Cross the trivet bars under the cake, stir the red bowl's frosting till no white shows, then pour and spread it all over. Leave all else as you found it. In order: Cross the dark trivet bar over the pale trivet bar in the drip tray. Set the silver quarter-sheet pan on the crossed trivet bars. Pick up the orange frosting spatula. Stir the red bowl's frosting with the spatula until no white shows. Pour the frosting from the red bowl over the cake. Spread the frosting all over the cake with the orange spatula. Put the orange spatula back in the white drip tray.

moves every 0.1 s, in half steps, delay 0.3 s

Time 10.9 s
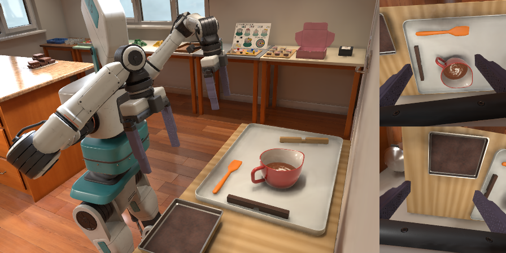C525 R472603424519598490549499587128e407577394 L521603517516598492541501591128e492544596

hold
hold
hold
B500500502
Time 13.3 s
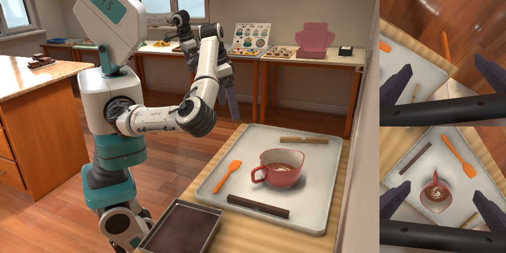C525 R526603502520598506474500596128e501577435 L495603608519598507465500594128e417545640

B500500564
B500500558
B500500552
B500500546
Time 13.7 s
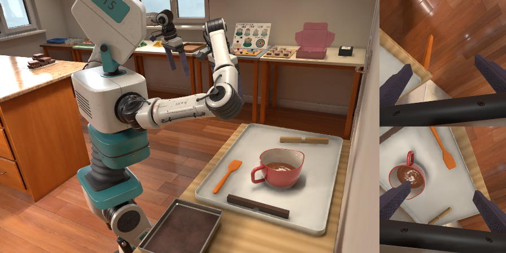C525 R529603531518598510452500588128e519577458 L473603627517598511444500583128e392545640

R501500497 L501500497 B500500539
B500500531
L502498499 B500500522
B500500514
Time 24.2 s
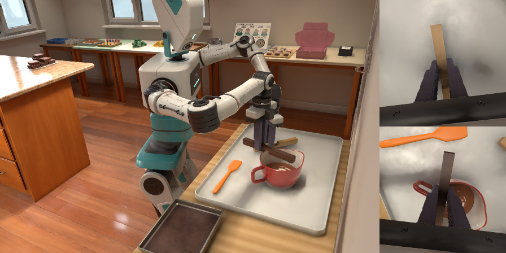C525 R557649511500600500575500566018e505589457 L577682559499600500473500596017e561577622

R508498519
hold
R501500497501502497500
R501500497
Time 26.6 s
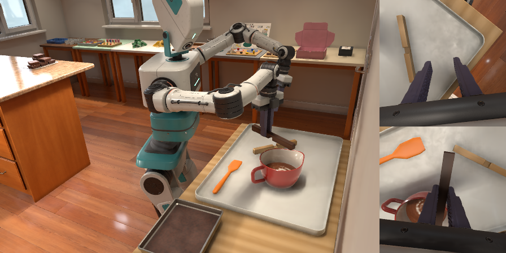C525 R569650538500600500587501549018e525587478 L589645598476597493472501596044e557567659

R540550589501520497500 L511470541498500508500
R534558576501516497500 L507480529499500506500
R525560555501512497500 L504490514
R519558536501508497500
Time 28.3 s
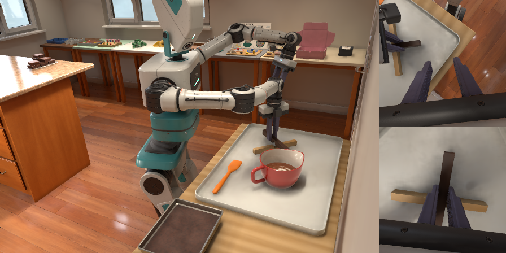C525 R583678570500600500596500528018e538602510 L593635612467594491472500596044e555568664

R500516500
R500510500
hold
hold
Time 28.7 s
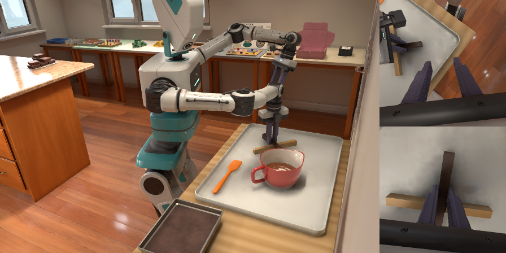C525 R583683570500600500596500527018e538604511 L593635612467594491472500596044e555568664

R500502500500500500521
hold
hold
hold
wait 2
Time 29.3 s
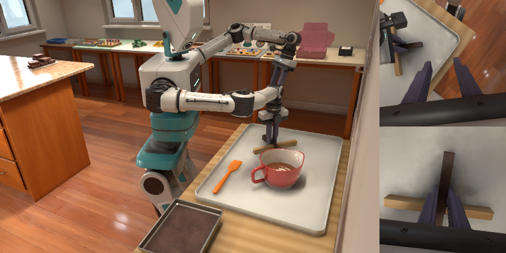C525 R583684570500600500596500528026e538604511 L593635612467594490472500596044e555568664

R500486500
R500462500
R497436485501498497490
R491420461501494497500
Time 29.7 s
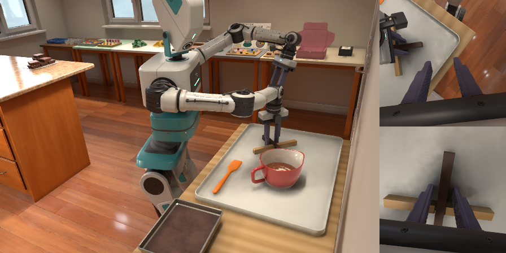C525 R583684570500600500596500528039e538604510 L593635612467594490472500596044e555568664

R483420432501492497500e481450421 L494502487501498497484
R478430409502490496500e470452405 L485508467501494494500
R475442394502488496500e456466395 L474516443501492490500e493484493
R472456386502486496500 L463520419502488484500
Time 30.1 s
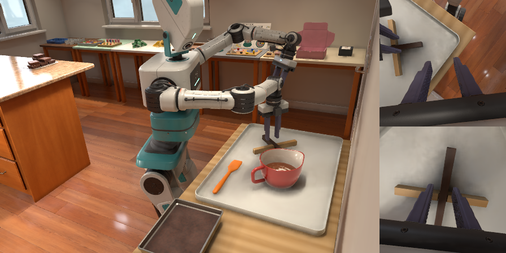C525 R582669564502600501595498531035e536595500 L593635612467594490472500596044e555567664

R473462383502486496500 L457520403501486483500
R470468383502488496500 L452526395501486483500
R472472386502488496500 L452528392499486481500e500472450
R473478391502486496500 L451526391499486481500e498468436
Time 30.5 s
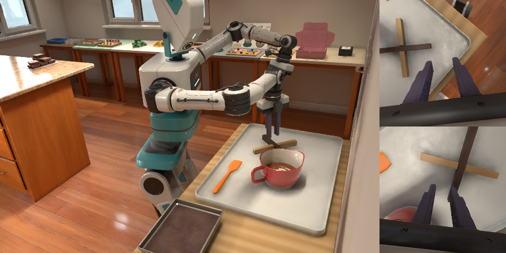C525 R576657540507600503592493539029e524589476 L586638598477597490465502594028e554563661

R476482403501488497500 L452526395499484484500e498470425
R481488417501490497500 L453524401499486484500e493472418
R486494435501492497500 L461522413499488484500e488476421
R489500452501494497500 L467518426498488487500e486482428
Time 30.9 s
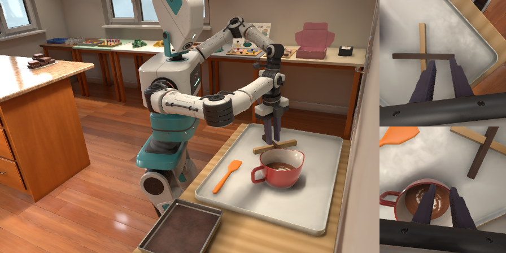C525 R570651516510599506587488548029e507589459 L575644574492599489456506590028e554557647

R493500471500496500500 L474514443498490489500e486486440
R497500488 L481510457499494491500
L489506473499496496500
L495502489
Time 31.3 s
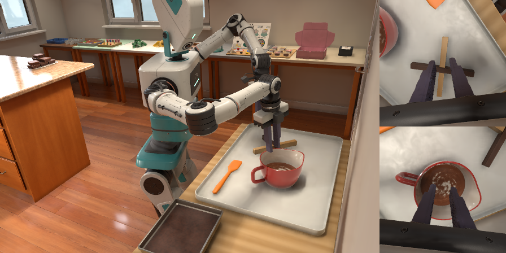C525 R567650502512599508584485553029e498590453 L567649556504599489449512585028e551552630

hold
hold
hold
B500500498
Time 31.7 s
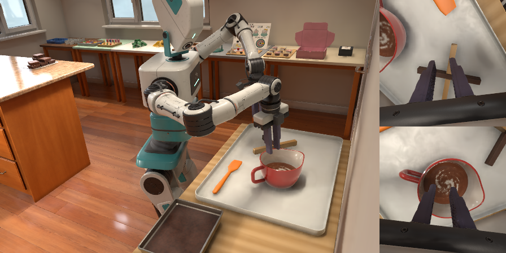C525 R566650502512599508584486553029e498590453 L565650551507599489447513584028e550552626

B500500492
B500500482
B500500472
R499500498 L499500498 B500500463
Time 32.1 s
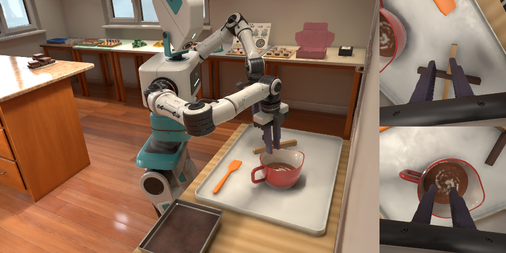C525 R566650501512599507584486553029e497590453 L564650551507599488447513584028e551552625

R499500498 B500500455
R499500498 L499500498 B500500447
B500500440
R499500498 B500500434
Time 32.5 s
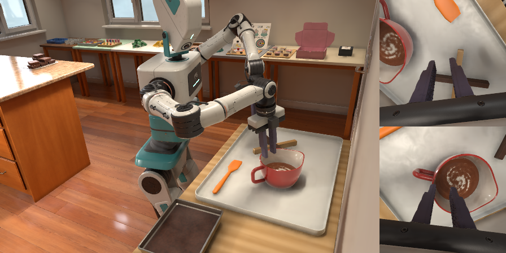C525 R558650492512599506589486544029e482590449 L561650541506599488455513589028e555552616

B500500430
L499500498 B500500426
B500500423
B500500421
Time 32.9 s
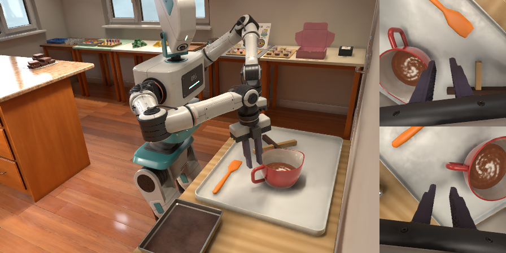C525 R539650475513599504595486527029e455590448 L551650523503599487473513595028e559552596

R498500501 B500500420
B500500421
B500500423
R500500500 B500500426
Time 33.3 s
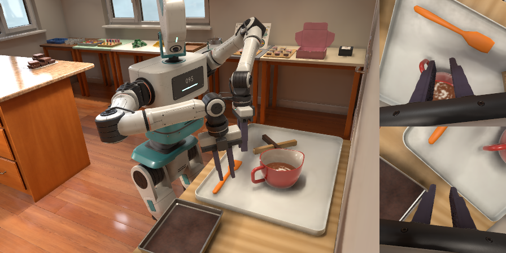C525 R511650460514599501599486503029e423590454 L534650503500599487497513599028e560552572

B500500430
B500500436
B500500442
B500500449
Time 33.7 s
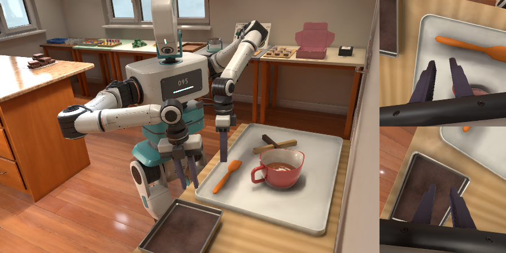C525 R481650452514599497597486480029e394590467 L514650489497599487520513597028e555552550

R502500499 L503500501 B500500456
B500500465
R503500501 B500500474
B500500483
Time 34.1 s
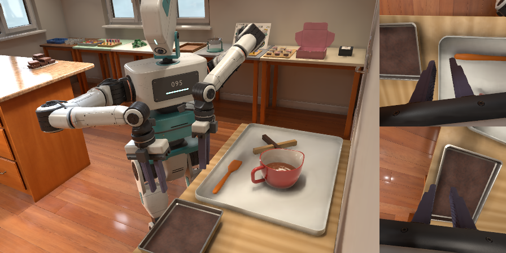C525 R458650451513599495592486464029e376590479 L497650481495599488536513592028e548552536

R503500501 L503500501 B500500492
hold
hold
hold
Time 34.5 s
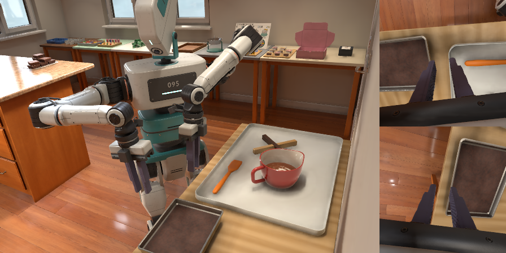C525 R449650452513599494589486457029e371590484 L490650479494599488543513589028e546552531

hold
R505512482 L505512482
R511526462 L512524461
R514538442500502500500 L518536440500502500500
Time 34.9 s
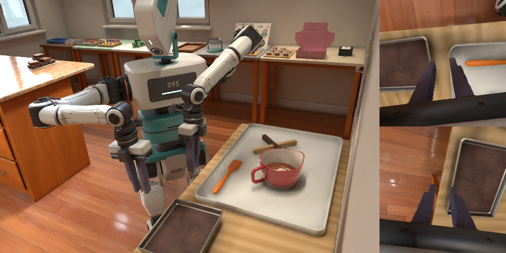C525 R449650452512599494589486457029e371590484 L490650479494599488543513589028e546552531

R516544434 L519542432
R516548441 L517548438
R512548453 L513550451
R509546470 L508546468497502499500
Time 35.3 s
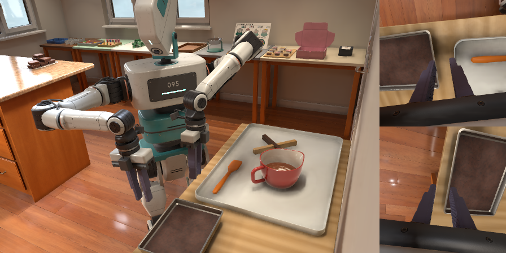C525 R451656442512599494589486456029e378593480 L493656469494599488544513589028e545561525

R506538487 L503538483
R502520496 L499520496
R500506500 L499506498
L500500500
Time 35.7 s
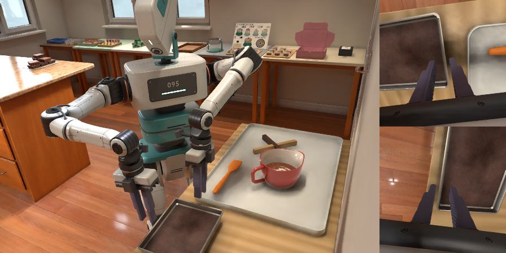C525 R454667433512599495589486456029e383598478 L495667460494599488545513589028e544570520

R500500500500502500500
hold
hold
R502518499 L501518497e493504497
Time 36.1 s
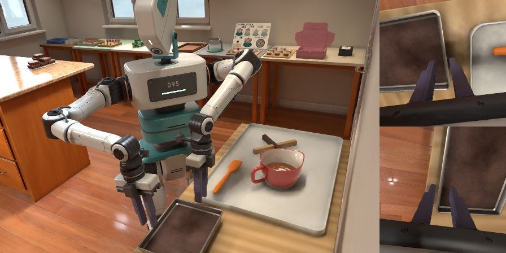C525 R454668433512599494589486456029e383598478 L495668460494599488545514588028e543570520

R502538496 L499536496
R502546496 L498546497
R502544499 L499544498
R502534499 L499536498
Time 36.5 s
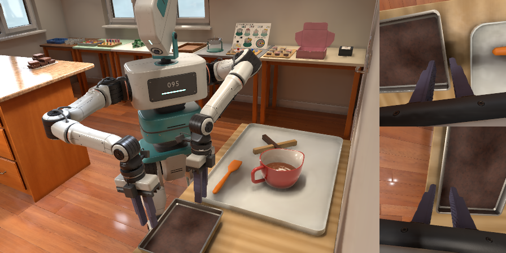C525 R454672433512599494589486456029e383600478 L495672459494599487545514588028e542572519

R502526499 L499524498
L499512498
R500504500 L500504500
hold
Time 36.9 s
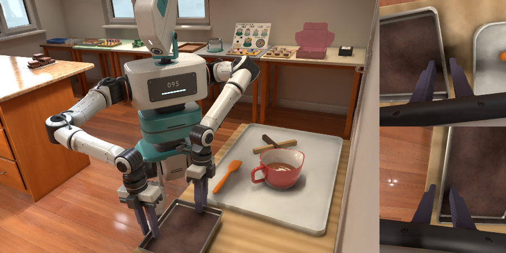C525 R455680432512599494588486455029e384603478 L495680459494599488545514588028e541577517

R500500500500500500472 L500500500500498500472
hold
hold
hold
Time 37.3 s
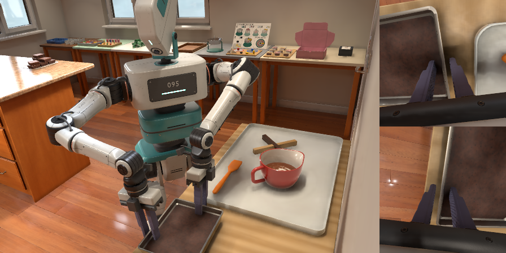C525 R455681432512599494588486456029e384603478 L495681459494599487544514589028e541577517

hold
hold
R500500500499500498500
hold
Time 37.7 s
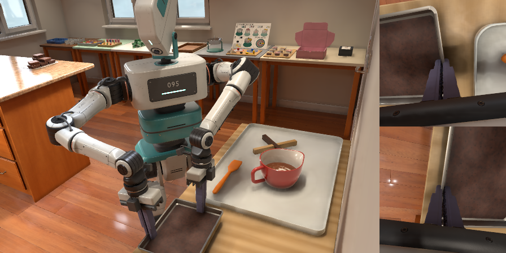C525 R455681433512599494589487456003e385603478 L495681459494599488544513589003e541577517

hold
R500484500 L501482497
R503464501 L502464499497502502500
R508442509498506497500 L514442500497506502500
R520432523498512497500e493464500 L529432504498512504500
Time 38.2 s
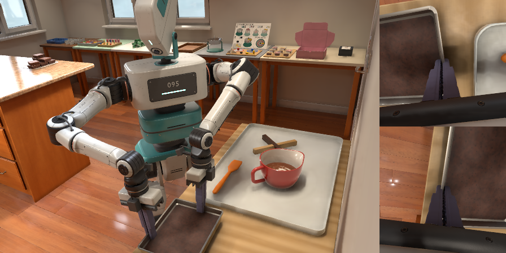C525 R455680433511599495589488456003e385603478 L495680459495599489544512589003e541577517

R538434542498518497500 L554432512498518504500
R553440558499526496500 L573438519499526503500
R561450570501530497500 L580448523499530503500e575476544
R563456573499530498500 L582456525499530503500e573482548
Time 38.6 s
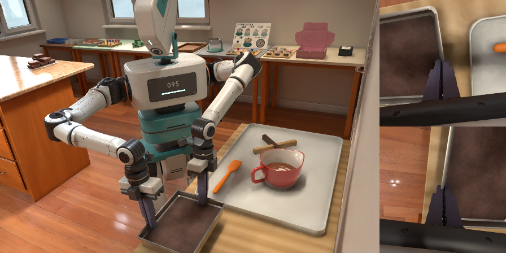C525 R458668436511599493585487450003e385596477 L499668460494599488550513585003e548569522

R565464577498530497500 L580462526499530503500e571492549
R567468578499530496500 L580466526499530503500e565498548
R567470578499530496500 L577468526499530503500
R568472580498532497500 L574472525499532503500
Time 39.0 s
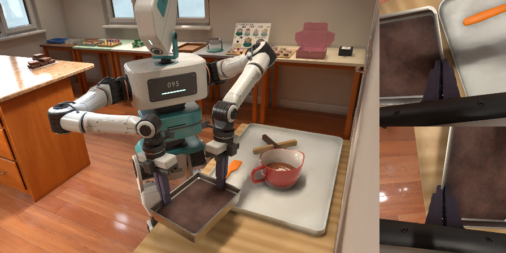C525 R471658452509599490571487431003e393591475 L517658465491599490569513571003e564566532

R568476580499532498500 L572474524499532503500
R568478577501532497500 L569476524499532503500
R564480575499532496500 L560478522499532503500
R560484573498530497500 L554482519499530503500e526506528
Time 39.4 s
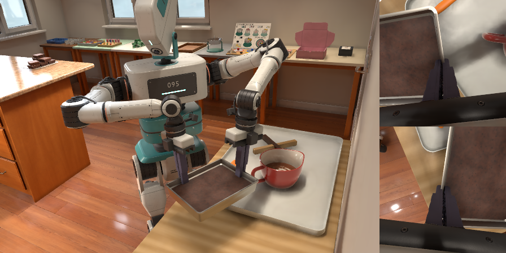C525 R486652469506599488552486416003e409586474 L534652470489599492584513552003e576567542

R554488563498528497500 L544488516499528503500
R545492554499524496500 L535492513501524502500
R535496542499518496500 L526496509501518502500
R526498531498514497500 L519498507499514503500
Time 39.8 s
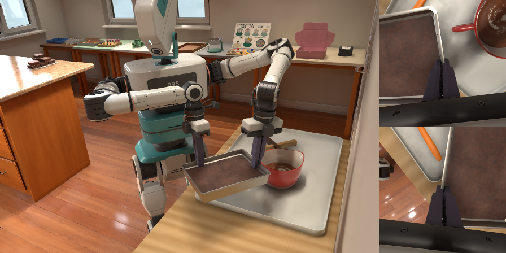C525 R500648485503599487530486406003e426582477 L547648475488599495594513530003e582568548

R514498517499508498500 L509500503499508503500
L503500501
hold
hold
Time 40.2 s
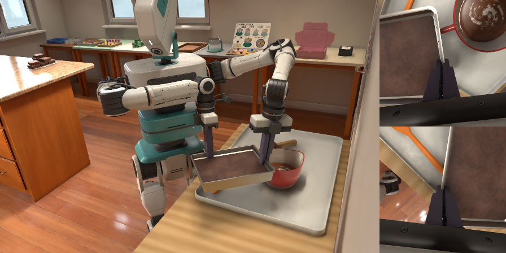C525 R507647494502599486518486403003e434581479 L552647477487599497598513517003e584569550

hold
B500500506
B500500515
B500500526
